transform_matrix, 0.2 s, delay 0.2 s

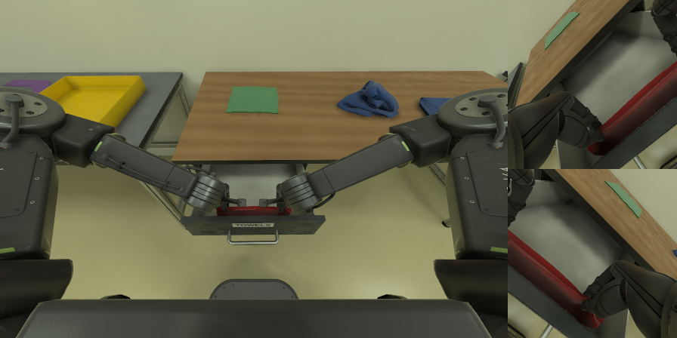R 375 -86 765, -19 0 -98, 98 1 -19, 1, tips 12 28 105, 18 42 105, 4 42 105, -11 38 102, -23 72 92. L 375 93 765, -19 0 -98, -98 0 19, 2, tips 13 -27 105, 19 -42 105, 7 -42 106, -11 -39 102, -23 -40 92. Base. Head 0 52. Camera 129 0 1268, 62 0 -79, 0 -100 0
right matrix: -0.007 0.982 -0.191 0.375 1.000 0.007 0.000 -0.086 0.001 -0.191 -0.982 0.765; gripper: 0.001; thumb: 0.012 0.028 0.105; index: 0.018 0.042 0.105; middle: 0.004 0.042 0.105; ring: -0.011 0.038 0.102; little: -0.023 0.072 0.092
left matrix: 0.002 -0.982 -0.190 0.375 -1.000 -0.002 0.003 0.093 -0.003 0.190 -0.982 0.765; gripper: 0.002; thumb: 0.013 -0.027 0.105; index: 0.019 -0.042 0.105; middle: 0.007 -0.042 0.106; ring: -0.011 -0.039 0.102; little: -0.023 -0.040 0.092
base: 0.000 0.000 0.000
head: 0.000 0.900

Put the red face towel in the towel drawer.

right matrix: -0.007 0.992 -0.129 0.403 1.000 0.007 -0.001 -0.086 0.000 -0.129 -0.992 0.740; gripper: 0.000; thumb: 0.017 0.063 0.087; index: 0.015 0.022 0.095; middle: 0.004 0.033 0.100; ring: -0.010 0.039 0.102
left matrix: 0.001 -0.992 -0.129 0.403 -1.000 -0.002 0.003 0.093 -0.004 0.129 -0.992 0.740; gripper: 0.000; thumb: 0.017 -0.064 0.086; index: 0.015 -0.023 0.095; middle: 0.004 -0.032 0.100; ring: -0.010 -0.039 0.103
head: -0.002 0.900
